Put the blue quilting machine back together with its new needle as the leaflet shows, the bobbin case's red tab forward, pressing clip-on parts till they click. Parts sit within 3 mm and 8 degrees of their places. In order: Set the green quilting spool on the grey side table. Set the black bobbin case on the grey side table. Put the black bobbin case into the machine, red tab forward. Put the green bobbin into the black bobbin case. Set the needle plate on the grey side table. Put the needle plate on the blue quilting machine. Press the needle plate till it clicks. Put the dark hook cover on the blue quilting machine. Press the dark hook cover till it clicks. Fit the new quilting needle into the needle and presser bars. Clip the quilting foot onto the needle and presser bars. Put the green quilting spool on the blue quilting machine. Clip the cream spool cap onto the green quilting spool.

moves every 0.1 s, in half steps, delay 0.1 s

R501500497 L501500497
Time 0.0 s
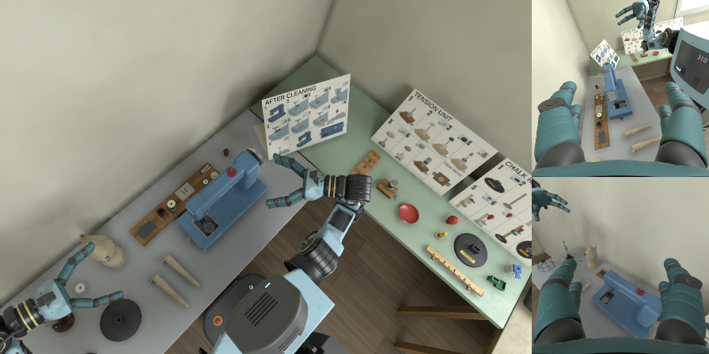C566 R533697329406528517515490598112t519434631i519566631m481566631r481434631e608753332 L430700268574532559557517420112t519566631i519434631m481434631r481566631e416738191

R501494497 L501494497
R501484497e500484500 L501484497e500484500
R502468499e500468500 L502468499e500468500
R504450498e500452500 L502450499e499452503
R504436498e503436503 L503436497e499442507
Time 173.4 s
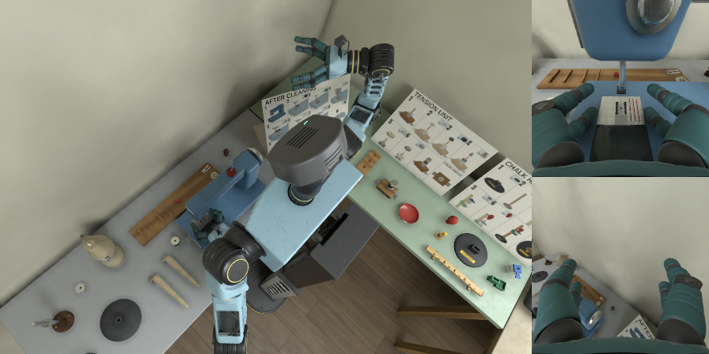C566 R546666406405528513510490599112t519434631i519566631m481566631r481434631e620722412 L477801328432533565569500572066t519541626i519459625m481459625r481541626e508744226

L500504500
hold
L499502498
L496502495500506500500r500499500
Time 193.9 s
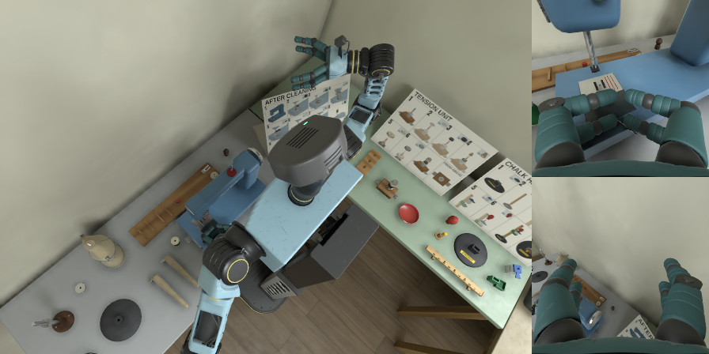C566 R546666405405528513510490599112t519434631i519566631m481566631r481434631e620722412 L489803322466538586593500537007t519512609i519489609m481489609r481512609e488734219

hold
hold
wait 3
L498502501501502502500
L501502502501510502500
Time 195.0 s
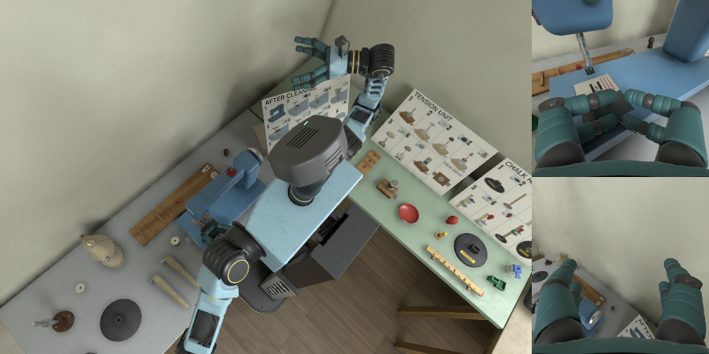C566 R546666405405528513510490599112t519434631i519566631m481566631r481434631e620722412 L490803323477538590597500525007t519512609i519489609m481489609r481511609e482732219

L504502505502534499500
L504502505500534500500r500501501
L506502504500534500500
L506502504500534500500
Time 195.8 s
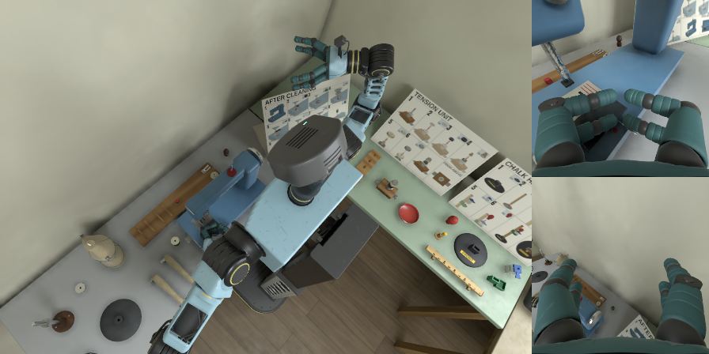C566 R546666405405528513510490599112t519434631i519566631m481566631r481434631e620722412 L492803324508538592600500491007t519512609i519489609m481488609r481511609e469728224

L502496499500508500500r500502500
L500490500m500499501
L502486499r500501500
L500480500m500500499r500499500
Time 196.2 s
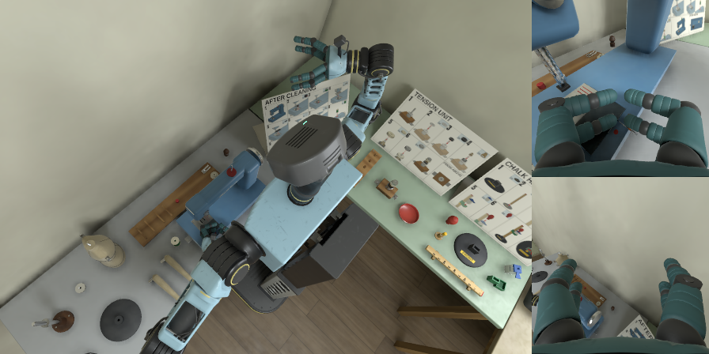C566 R546666406405528513510490599112t519434631i519566631m481566631r481434631e620722412 L492802324514538592599500485007t519512609i519489609m481488610r481513609e465726225

L500480500
L500484500
hold
hold
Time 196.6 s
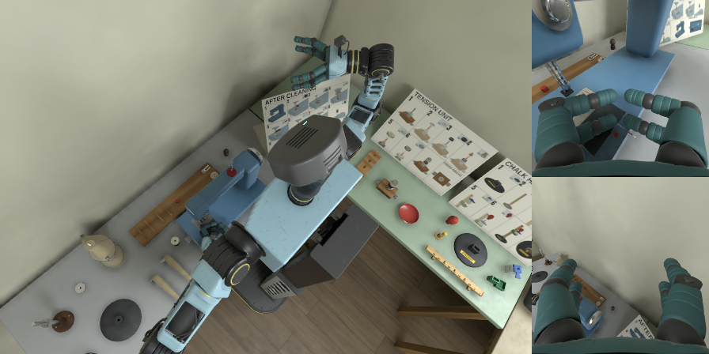C566 R546666406405528513510490599112t519434631i519566631m481566631r481434631e620722412 L492799324514538592599500485007t519512609i519489609m481488609r481512609e465724224

hold
hold
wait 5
L503500497504484500500t500505500i500494500m500495501r500505500
L502502495508470499500
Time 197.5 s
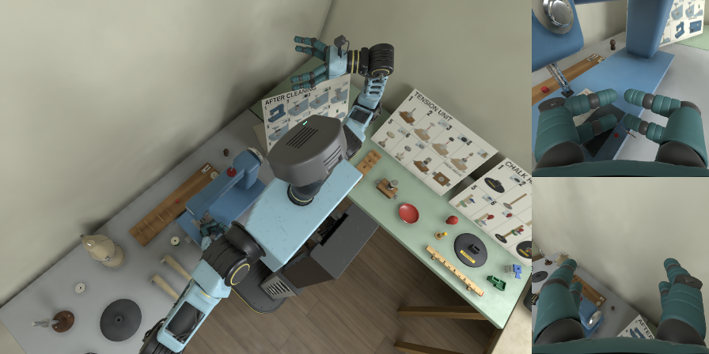C566 R546666406405528513510490599112t519434631i519566631m481566631r481434631e620722412 L492799324514538592599500485007t519512609i519489609m481488609r481512609e465724224

L503502490513458499500m500495500r500505500
L502504488513454499500m500498500
L504502488513454501500
L504504488512452502500
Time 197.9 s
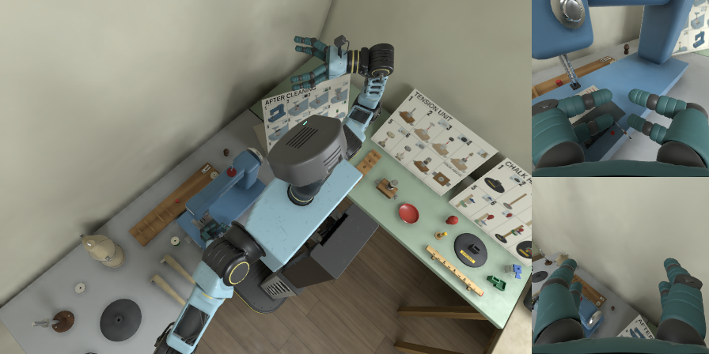C566 R546666406405528513510490599112t519434631i519566631m481566631r481434631e620722412 L492799323494532595600500506017t519517609i519483609m481483609r481517609e472728222

L504504490512452504500
L504504488512452504500
L505502487511454506500
L505502487511454506500
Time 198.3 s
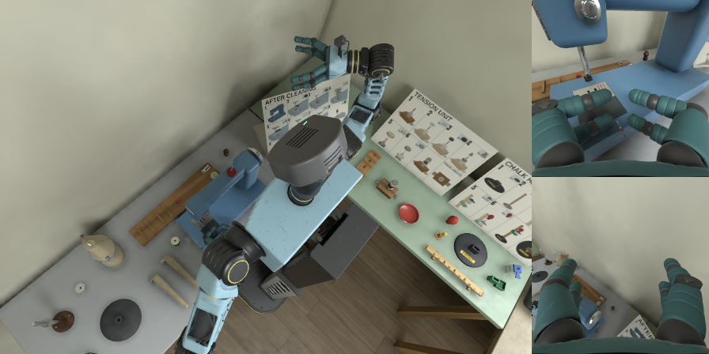C566 R546666406405528513510490599112t519434631i519566631m481566631r481434631e620722412 L492800321469525592595500532018t519517609i519483609m481483609r481517609e484734220

L506502489511454506500e575538515
L506504489511452506500
L504504490511452506500
L504504490509456507500
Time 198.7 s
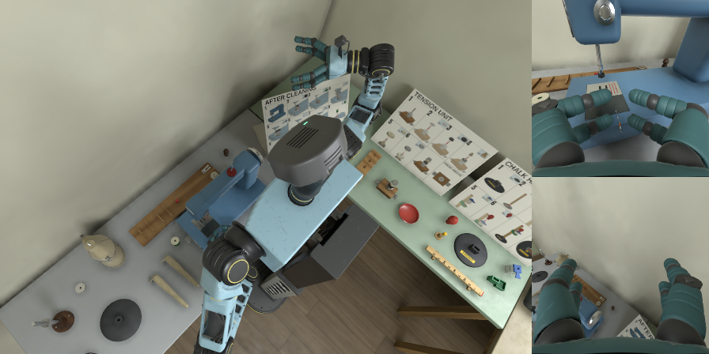C566 R546666405405528513510490599112t519434631i519566631m481566631r481434631e620722412 L492800319446518582584500555018t519517609i519483609m481483609r481517609e496739222

L503510492507468506500
L502516495
L501518497
L500516500
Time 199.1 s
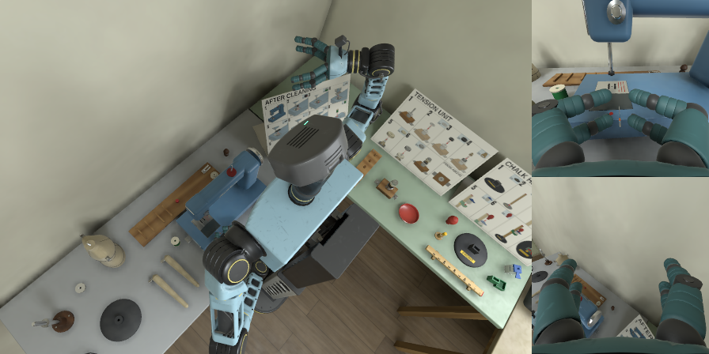C566 R546666406405528513510490599112t519434631i519566631m481566631r481434631e620722412 L493802318432513573573500568018t519517609i519483609m481483609r481517609e505744226

L498510501
hold
hold
hold
Lm500499500
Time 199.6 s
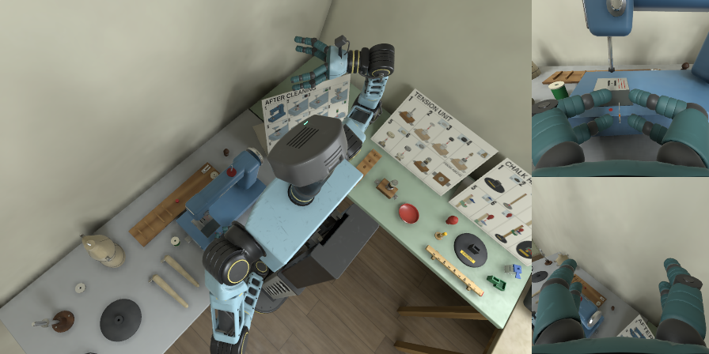C566 R546666406405528513510490599112t519434631i519566631m481566631r481434631e620722412 L493803318432513572573501568018t519517609i519483609m481483609r481517609e506745227

hold
hold
L496500500
hold
Lm500499501
hold
hold
hold
Lm500498502
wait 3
L498502501502500499500t500495500i500505500m500504501r500495500
hold
L498502501501500497500t500495500i500505500m500504501r500495500
Lt500495500i500505500m500504501r500495500
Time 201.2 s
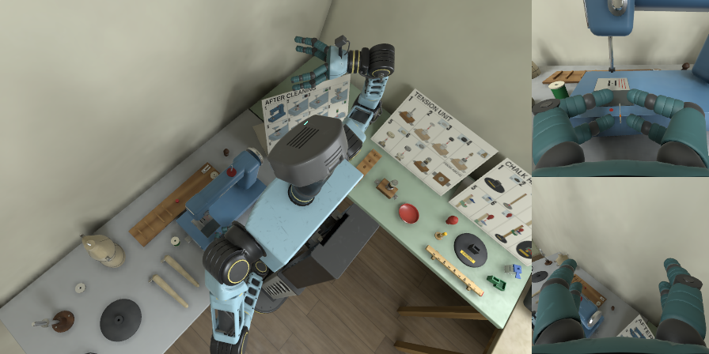C566 R546666405405528513510490599112t519434631i519566631m481566631r481434631e620722412 L492804318432513572573500568010t519513609i519486609m481487608r481513609e506745227

Lt500495500i500505500m500504501r500495500
Lt500495500i500505500m500504501r500495500
Lt500495500i500505500m500505501r500495500
Li500505500m500505501r500495500
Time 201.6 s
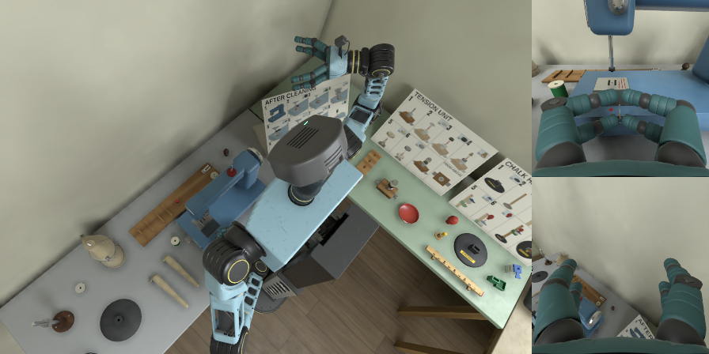C566 R546666405405528513510490599112t519434631i519566631m481566631r481434631e620722412 L492804318432514572573499569000t519508609i519491609m481491609r481509609e506745227

Lt500498498i500503497m500503498r500496497
Lt500499498i500502498m500501498r500498498
hold
hold
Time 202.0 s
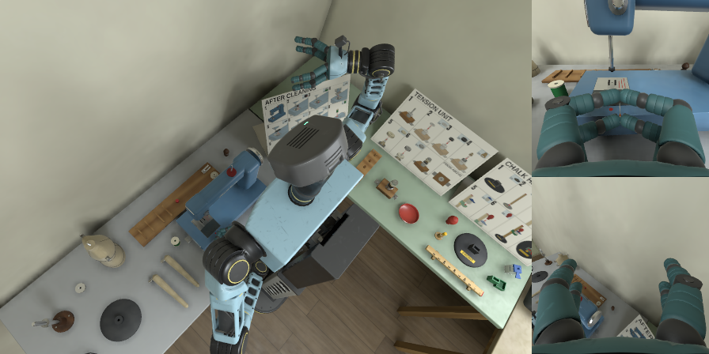C566 R546666405405528513510490599112t519434631i519566631m481566631r481434631e620722412 L492804318432514572573499568000t519506609i519493609m481492609r481507609e506745227

hold
L499496498t500499499
L497492499
L498488501
L498484501
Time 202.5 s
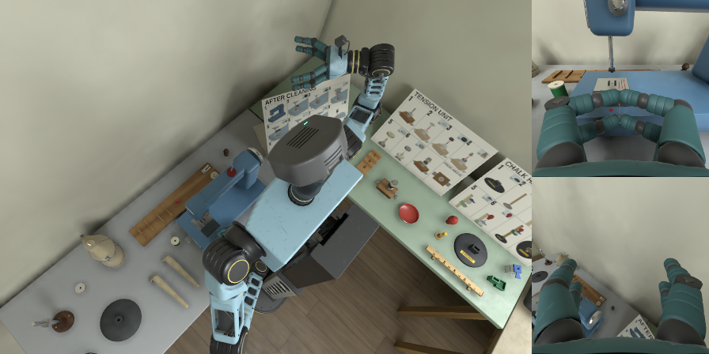C566 R546666406405528513510490599112t519434631i519566631m481566631r481434631e620722412 L492803318432514572573499568000t519506609i519493609m481492608r481507609e506745227

L498482501
L498482501t500500499i500501498
L497488499
hold
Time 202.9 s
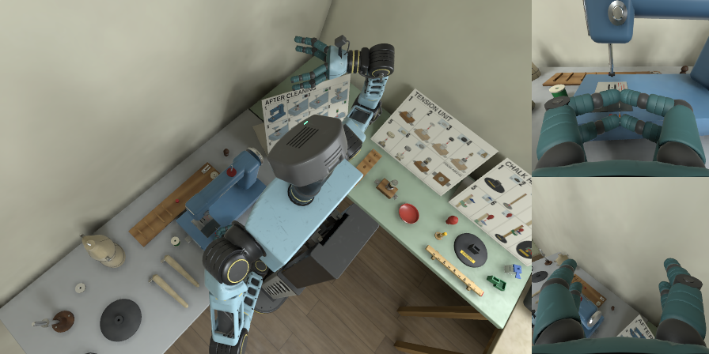C566 R546666406405528513510490599112t519434631i519566631m481566631r481434631e620722412 L492800319432514572573499568000t519506609i519493609m481492608r481507609e506744225

Lt500499499i500501499
hold
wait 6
L488494496500506500500
L475488491497512499500
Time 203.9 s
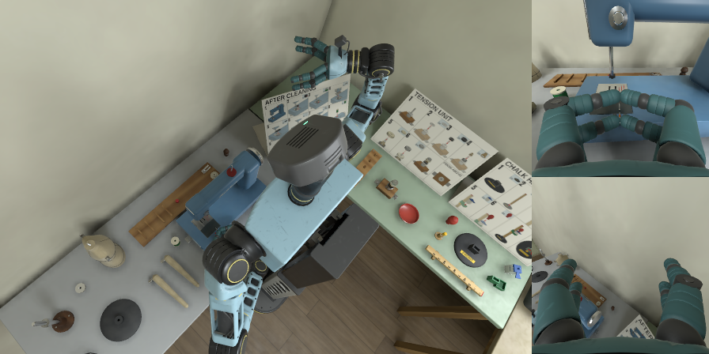C566 R546666406405528513510490599112t519434631i519566631m481566631r481434631e620722412 L492800319432513572573499568000t519506608i519493608m481492608r481507609e506743225

L457484485497520497500
L445480481496524495500
L436480481493528494500
L430478483491530495500
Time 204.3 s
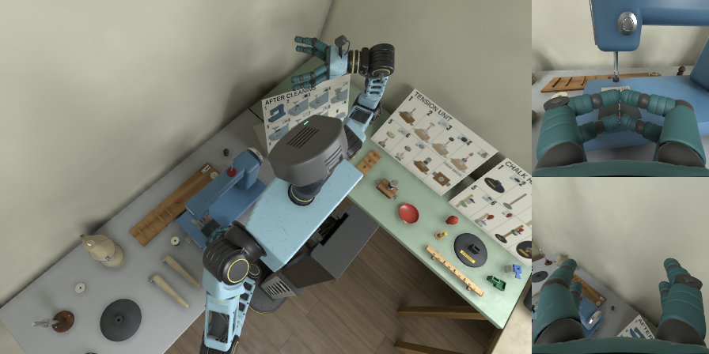C566 R546666406405528513510490599112t519434631i519566631m481566631r481434631e620722412 L486797317440516579580499561000t519506608i519493608m481492608r481507609e494737220

L429482486491532493500
L429486490489532494500
L431490494489532494500
L430494498487530495500
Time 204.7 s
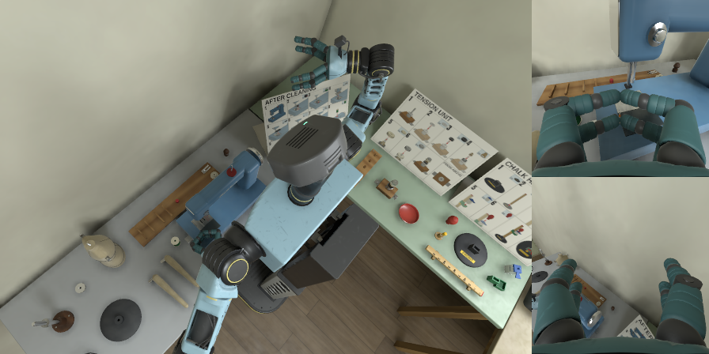C566 R546666405405528513510490599112t519434631i519566631m481566631r481434631e620722412 L476795315454522586588499548000t519506608i519493608m481492608r481507609e481729218

L429500501484530493500
L429504505483528494500
L433508510481528495500
L434512514479526496500
